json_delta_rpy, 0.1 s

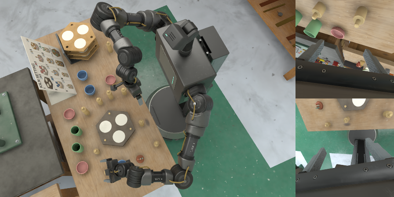R 353 85 397, -4 21 -98, 20 -95 -22, 100. L 665 357 142, 64 -25 -72, 15 97 -20, 100. Base. Camera 420 487 1495, -11 -31 -94, -93 37 -2

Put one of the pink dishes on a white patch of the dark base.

{"right": {"position": {"x": 10.4, "y": 8.2, "z": 1.2}, "rotation": {"roll": 2.4, "pitch": 1.4, "yaw": -3.4}}, "left": {"position": {"x": 17.7, "y": -13.0, "z": -8.8}, "rotation": {"roll": 3.0, "pitch": 0.1, "yaw": 0.5}}}
